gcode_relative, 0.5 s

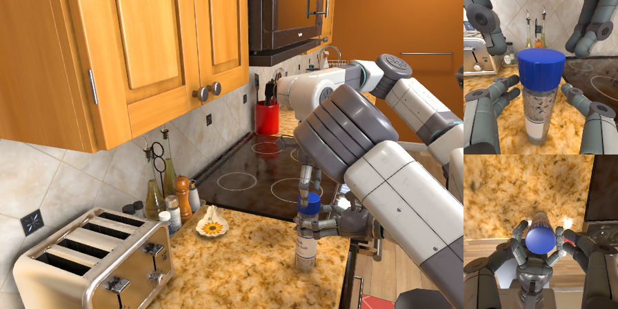R 411 -105 219, 0 0 -100, 1 -100 0, 72, tips 0 -45 145, 12 44 147, -12 44 147. L 409 -107 151, 96 -20 -20, -20 -98 0, 66, tips 0 42 146, 12 -41 147, -12 -41 147. Camera 282 602 610, 39 -84 -38, -91 -41 -4

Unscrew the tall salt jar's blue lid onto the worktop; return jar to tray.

T1 G91 G1 X-2.5 Y0.1 Z-18.3 A0.0 B0.0 C0.0 S53.7
T1 M100 (thumb) 0.0 6.1 0.0
T1 M100 (index) 0.0 -5.4 0.0
T1 M100 (middle) 0.0 -5.8 0.0
T2 G91 G1 X0.3 Y-0.5 Z-0.3 A0.0 B0.0 C0.0 S66.0
